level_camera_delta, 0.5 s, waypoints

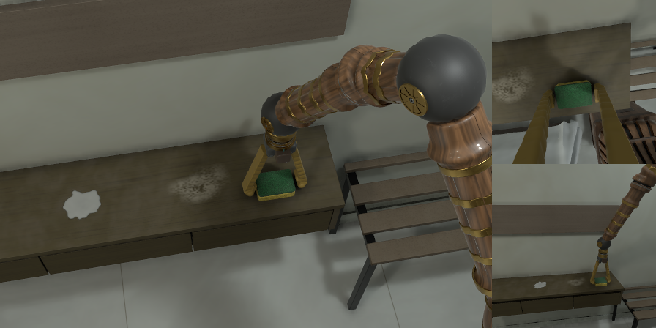R 108 1660 867, 0 100 0, 98 0 19, 111. Camera 1686, 2 87 49, 100 -2 0

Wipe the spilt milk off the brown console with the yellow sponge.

R500500500500500500471
